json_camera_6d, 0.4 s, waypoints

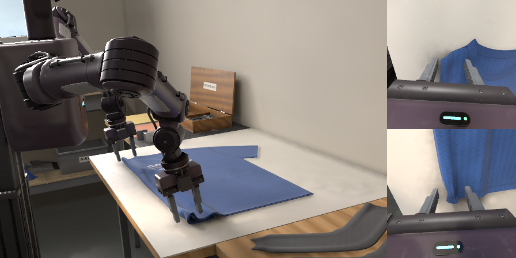R -15 213 1137, 21 94 28, 90 -30 33, 53. L -256 101 1704, 21 94 28, 90 -30 32, 52. Base. Camera 1307, -8 -97 -22
{"right": {"position": [-0.015, 0.213, 1.137], "rotation": [-0.389, -0.180, 0.903, 0.896, -0.301, 0.326], "gripper": 0.053}, "left": {"position": [-0.256, 0.101, 1.704], "rotation": [-0.388, -0.183, 0.903, 0.898, -0.298, 0.325], "gripper": 0.052}, "base": [0.000, 0.000, 0.000]}

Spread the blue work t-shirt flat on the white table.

{"right": {"position": [-0.022, 0.171, 1.125], "rotation": [-0.390, -0.180, 0.903, 0.896, -0.298, 0.328], "gripper": 0.053}, "left": {"position": [-0.262, 0.058, 1.692], "rotation": [-0.387, -0.183, 0.904, 0.898, -0.297, 0.325], "gripper": 0.052}, "base": [0.000, 0.000, 0.000]}
